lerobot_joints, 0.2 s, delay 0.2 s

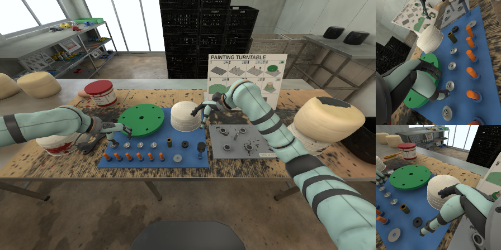R joints 53 33 -24 102 95 -98 83, 509 -38 996, -32 55 -77, 94 27 -20, 81, tips 13 -10 103, 20 89 104, 5 90 105. L joints 73 92 -81 118 106 -37 0, 456 275 928, 0 0 -100, -67 74 0, 37, tips 12 -15 104, 20 -65 105, 5 -64 105. Torso joints 240. Base. Head 0 40. Camera 146 1 1364, 67 0 -74, 0 -100 0
{"right_j1.pos": 53.2, "right_j2.pos": 32.5, "right_j3.pos": -23.7, "right_j4.pos": 102.5, "right_j5.pos": 94.6, "right_j6.pos": -97.5, "right_j7.pos": 82.9, "right_grip.pos": 100, "right_thumb_x.pos": 12.6, "right_thumb_y.pos": -10.4, "right_thumb_z.pos": 103.3, "right_index_x.pos": 19.9, "right_index_y.pos": 88.9, "right_index_z.pos": 104.3, "right_middle_x.pos": 5.3, "right_middle_y.pos": 89.6, "right_middle_z.pos": 105.3, "left_j1.pos": 73.3, "left_j2.pos": 91.5, "left_j3.pos": -80.7, "left_j4.pos": 117.7, "left_j5.pos": 106.2, "left_j6.pos": -37.4, "left_j7.pos": 0.3, "left_grip.pos": 46, "left_thumb_x.pos": 12.4, "left_thumb_y.pos": -14.6, "left_thumb_z.pos": 103.9, "left_index_x.pos": 19.8, "left_index_y.pos": -64.6, "left_index_z.pos": 105.1, "left_middle_x.pos": 5.3, "left_middle_y.pos": -64.3, "left_middle_z.pos": 104.8, "t1.pos": 239.8, "forward.pos": 0.0, "left.pos": 0.0, "turn_left.pos": 0.0, "pan.pos": 0.0, "tilt.pos": 40.1}

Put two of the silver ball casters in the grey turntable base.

{"right_j1.pos": 76.2, "right_j2.pos": 22.7, "right_j3.pos": -47.2, "right_j4.pos": 96.9, "right_j5.pos": 87.8, "right_j6.pos": -98.5, "right_j7.pos": 90.8, "right_grip.pos": 100, "right_thumb_x.pos": 12.6, "right_thumb_y.pos": -10.3, "right_thumb_z.pos": 103.3, "right_index_x.pos": 20.0, "right_index_y.pos": 89.0, "right_index_z.pos": 104.3, "right_middle_x.pos": 5.4, "right_middle_y.pos": 89.6, "right_middle_z.pos": 105.3, "left_j1.pos": 73.4, "left_j2.pos": 91.6, "left_j3.pos": -80.7, "left_j4.pos": 117.8, "left_j5.pos": 106.3, "left_j6.pos": -37.4, "left_j7.pos": 0.3, "left_grip.pos": 46, "left_thumb_x.pos": 12.3, "left_thumb_y.pos": -14.4, "left_thumb_z.pos": 103.9, "left_index_x.pos": 19.8, "left_index_y.pos": -64.8, "left_index_z.pos": 105.1, "left_middle_x.pos": 5.3, "left_middle_y.pos": -64.5, "left_middle_z.pos": 104.9, "t1.pos": 239.3, "forward.pos": 0.0, "left.pos": -0.1, "turn_left.pos": 0.0, "pan.pos": -0.1, "tilt.pos": 40.1}
